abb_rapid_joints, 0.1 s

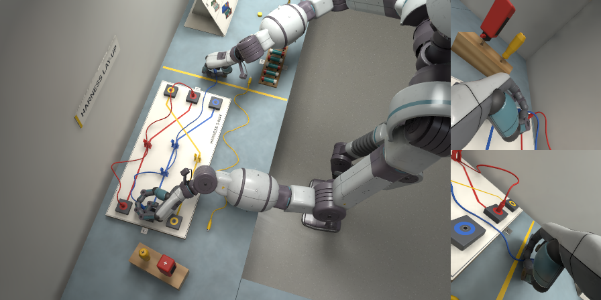R joints 56 39 -66 101 17 -69 58, 709 -135 10, 6 -10 -99, 100 5 6, 0, tips 23 48 133, 30 66 135, 8 55 78. L joints 26 12 6 87 -39 -45 141, 811 504 87, 97 4 -26, 9 -98 18, 0, tips 22 -48 133, 28 -65 136, 9 -56 78. Torso joints 545. Base. Camera 453 852 1495, 8 -41 -91, -96 -27 4
T_ROB_R: MoveAbsJ [55.6,38.7,-66.4,100.8,17.3,-68.9,58.1], vmax, fine, tool0;
T_ROB_R: g_MoveTo 0.0;
T_ROB_R: Set_thumb [22.7,47.7,132.5];
T_ROB_R: Set_index [30.4,65.8,134.9];
T_ROB_R: Set_middle [8.5,55.0,78.5];
T_ROB_L: MoveAbsJ [25.6,12.2,6.3,86.7,-38.6,-44.9,140.7], vmax, fine, tool0;
T_ROB_L: g_MoveTo 0.0;
T_ROB_L: Set_thumb [21.7,-47.9,133.4];
T_ROB_L: Set_index [27.8,-64.6,136.5];
T_ROB_L: Set_middle [9.0,-55.6,78.3];
Set_torso [545.1];
Set_base [0.0,0.0,0.0];

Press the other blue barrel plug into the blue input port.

T_ROB_R: MoveAbsJ [56.4,39.2,-65.7,102.3,18.5,-70.6,57.5], vmax, fine, tool0;
T_ROB_R: Set_thumb [24.3,50.7,131.5];
T_ROB_R: Set_index [27.9,62.4,133.6];
T_ROB_R: Set_middle [8.4,55.4,81.1];
T_ROB_L: MoveAbsJ [25.6,12.1,6.3,86.7,-38.6,-44.9,140.8], vmax, fine, tool0;
T_ROB_L: Set_thumb [25.2,-57.6,128.7];
T_ROB_L: Set_index [29.4,-54.7,129.8];
T_ROB_L: Set_middle [9.0,-55.8,79.0];
Set_base [0.1,0.0,0.0];
